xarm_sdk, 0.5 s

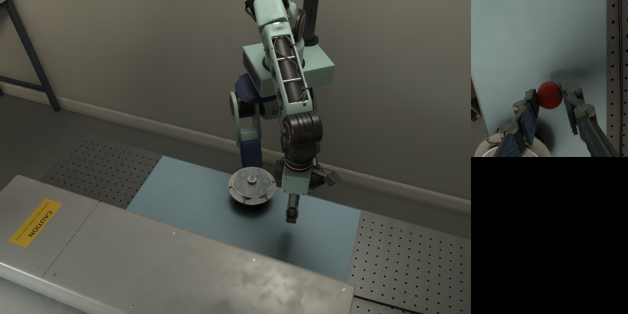R 594 -193 105, 1 1 -100, 88 -48 1, 31. Camera 1124 -483 941, -66 18 -73, 29 96 -2
arm.set_servo_cartesian([593.7, -193.3, 104.8, 179.7, -0.6, 61.2])
arm.set_gripper_position(189)

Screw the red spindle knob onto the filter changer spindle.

arm.set_servo_cartesian([491.3, -237.1, 131.8, 180.2, -0.4, 79.6])
arm.set_gripper_position(126)
